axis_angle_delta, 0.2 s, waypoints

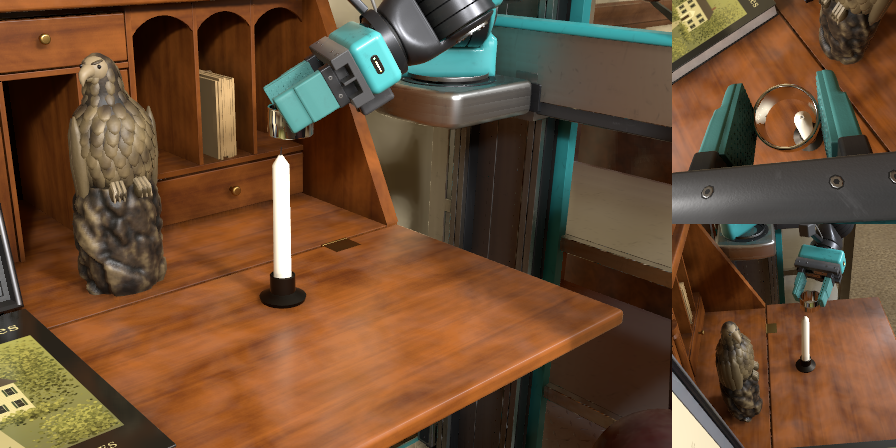R 618 44 211, 77 -39 -50, -45 -89 0, 45. Camera 1093 670 375, -61 -71 -34, -76 65 1

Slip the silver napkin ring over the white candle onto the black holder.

position: 0.5 -1.3 0.0; rotation: -0.32 -0.38 -0.87 0.1; gripper: 3.6
